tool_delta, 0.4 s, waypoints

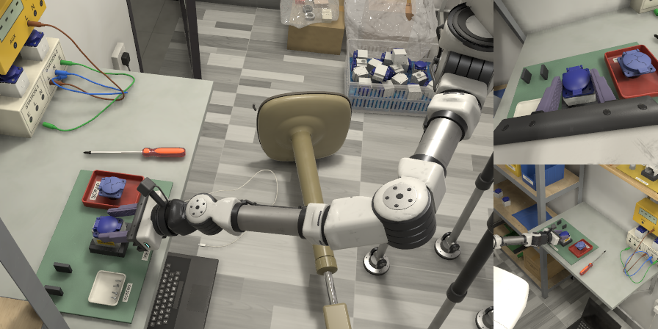R -275 996 615, -90 40 14, 15 0 99, 49. Base. Camera 1066, 0 79 61, 100 0 0

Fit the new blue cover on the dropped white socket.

R501500501500499500515 B500500500
